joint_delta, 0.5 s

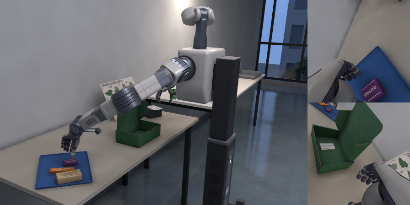R joints -13 53 5 136 60 -72 -6, 378 -257 982, 1 0 -100, 76 65 1, 57, tips 15 11 124, 21 83 125, 4 83 125, -13 84 122, -27 85 109. L joints 33 74 -63 81 -73 21 122, 522 487 845, 19 16 -97, -79 62 -5, 62, tips 15 -8 125, 21 -85 126, 4 -85 125, -12 -86 122, -28 -88 109. Torso joints 788. Base. Camera -541 1512 1509, 48 -84 -26, -86 -50 3

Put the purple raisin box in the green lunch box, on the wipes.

R501500499500500500500501t500500500i500499500m500500500r500499500l500500500 L455445525430561485397501t500500500i500500500m500500500r500500500l500500500
